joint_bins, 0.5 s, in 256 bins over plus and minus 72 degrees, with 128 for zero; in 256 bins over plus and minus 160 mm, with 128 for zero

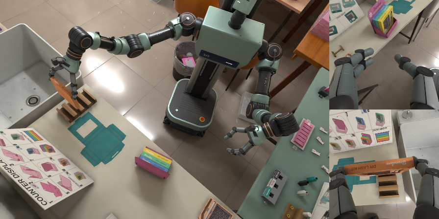R joints 69 45 60 26 -91 89, 660 -648 222, 63 -24 -74, -41 -91 -5, 126, tips 0 -89 137, 12 62 148, -12 102 130. L joints 58 8 91 51 -110 47, 643 131 219, 41 -65 -64, -90 -38 -20, 43, tips 0 31 145, 12 -30 146, -12 -30 147. Torso joints 531. Base. Camera 1022 -144 1039, -46 -4 -89, -32 94 12

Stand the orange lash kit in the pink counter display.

125 111 152 121 111 138 255 128 128 128 128 128 128 128 128 128 128 128 128 128 128 128 89 128 128 128 128 128 128 128 128 128 128 128 128 128
